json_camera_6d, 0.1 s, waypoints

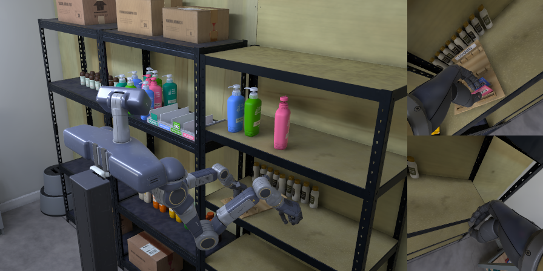R 353 353 1686, 8 82 56, 100 -8 -1, 12, tips 15 33 124, 24 60 125, 6 60 125, -10 40 66, -21 39 60. L 186 337 2074, 4 92 40, -80 27 -54, 12, tips 15 -33 124, 24 -61 125, 6 -59 124, -10 -40 66, -21 -39 60. Base. Camera 1139, 0 -93 -37
{"right": {"position": [0.353, 0.353, 1.686], "rotation": [-0.035, -0.560, 0.828, 0.996, -0.083, -0.014], "gripper": 0.012, "thumb": [0.015, 0.033, 0.124], "index": [0.024, 0.060, 0.125], "middle": [0.006, 0.060, 0.125], "ring": [-0.010, 0.040, 0.066], "little": [-0.021, 0.039, 0.060]}, "left": {"position": [0.186, 0.337, 2.074], "rotation": [0.598, 0.295, -0.746, -0.801, 0.266, -0.537], "gripper": 0.012, "thumb": [0.015, -0.033, 0.124], "index": [0.024, -0.061, 0.125], "middle": [0.006, -0.059, 0.124], "ring": [-0.010, -0.040, 0.066], "little": [-0.021, -0.039, 0.060]}, "base": [0.000, 0.000, 0.000]}

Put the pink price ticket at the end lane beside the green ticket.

{"right": {"position": [0.354, 0.353, 1.688], "rotation": [-0.035, -0.558, 0.829, 0.996, -0.083, -0.014], "gripper": 0.012, "thumb": [0.015, 0.034, 0.124], "index": [0.024, 0.060, 0.125], "middle": [0.006, 0.060, 0.125], "ring": [-0.010, 0.040, 0.065], "little": [-0.022, 0.039, 0.060]}, "left": {"position": [0.184, 0.344, 2.076], "rotation": [0.596, 0.288, -0.749, -0.802, 0.252, -0.542], "gripper": 0.013, "thumb": [0.015, -0.033, 0.125], "index": [0.024, -0.061, 0.125], "middle": [0.006, -0.062, 0.125], "ring": [-0.010, -0.040, 0.066], "little": [-0.021, -0.039, 0.060]}, "base": [0.000, 0.000, 0.000]}
